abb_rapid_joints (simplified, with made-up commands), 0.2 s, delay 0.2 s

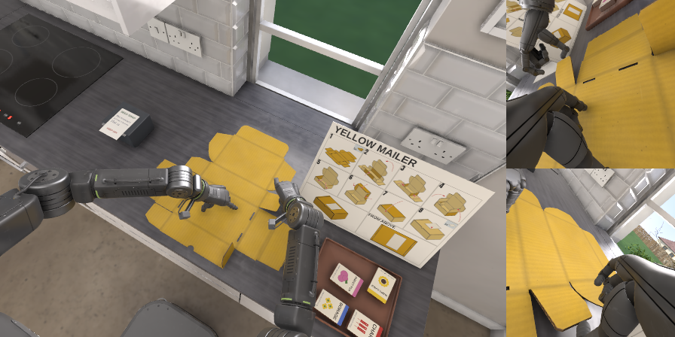R joints 45 25 -41 61 68 -46 -34, 661 -156 41, 16 13 -98, 73 65 21, 32, tips 10 9 91, 13 70 91, 5 37 63, -8 34 55, -18 33 50. L joints 54 21 -76 78 60 -46 -3, 545 -10 10, 0 1 -100, -56 83 1, 63, tips 13 12 102, 12 -90 103, 5 -37 63, -8 -34 56, -17 -32 51. Torso joints 851. Base. Camera 290 -220 844, 46 20 -87, 48 -88 5
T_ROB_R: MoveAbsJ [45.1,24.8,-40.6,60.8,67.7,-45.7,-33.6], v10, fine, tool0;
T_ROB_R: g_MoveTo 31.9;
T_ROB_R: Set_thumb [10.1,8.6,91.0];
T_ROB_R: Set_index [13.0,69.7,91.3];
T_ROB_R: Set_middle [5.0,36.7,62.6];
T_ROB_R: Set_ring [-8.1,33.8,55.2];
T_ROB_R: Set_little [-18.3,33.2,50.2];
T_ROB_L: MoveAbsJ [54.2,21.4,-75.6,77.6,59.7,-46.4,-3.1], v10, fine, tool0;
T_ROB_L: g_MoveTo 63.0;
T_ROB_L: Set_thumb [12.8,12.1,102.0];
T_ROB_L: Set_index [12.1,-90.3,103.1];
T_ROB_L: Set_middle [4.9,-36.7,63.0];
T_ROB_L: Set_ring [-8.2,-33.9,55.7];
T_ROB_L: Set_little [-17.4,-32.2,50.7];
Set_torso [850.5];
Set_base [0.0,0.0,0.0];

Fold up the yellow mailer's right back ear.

T_ROB_R: MoveAbsJ [43.6,24.1,-39.5,66.6,65.8,-42.4,-29.4], v150, fine, tool0;
T_ROB_R: g_MoveTo 29.5;
T_ROB_R: Set_thumb [18.3,11.1,89.9];
T_ROB_R: Set_index [13.0,69.8,91.4];
T_ROB_R: Set_middle [5.0,36.7,62.7];
T_ROB_R: Set_little [-18.2,33.2,50.2];
T_ROB_L: MoveAbsJ [53.3,20.9,-75.8,75.8,60.0,-44.9,-4.3], v40, fine, tool0;
T_ROB_L: g_MoveTo 47.9;
T_ROB_L: Set_thumb [14.7,6.0,103.0];
T_ROB_L: Set_index [13.4,-92.0,101.9];
T_ROB_L: Set_middle [4.9,-36.6,62.9];
T_ROB_L: Set_ring [-8.5,-34.3,55.7];
T_ROB_L: Set_little [-17.1,-32.2,50.7];
Set_torso [849.4];
Set_base [0.0,0.1,0.0];
